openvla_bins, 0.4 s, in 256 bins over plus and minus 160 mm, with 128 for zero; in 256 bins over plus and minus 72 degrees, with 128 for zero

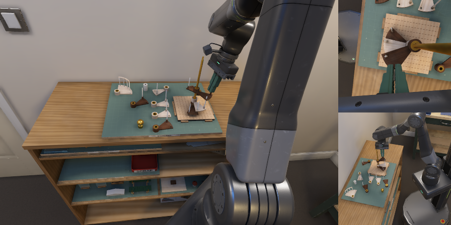R 166 -94 730, -27 76 59, -36 -64 67, 3. Base. Camera 1409, 7 -74 -67

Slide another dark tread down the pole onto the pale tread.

126 143 141 128 128 128 0 128 128 128
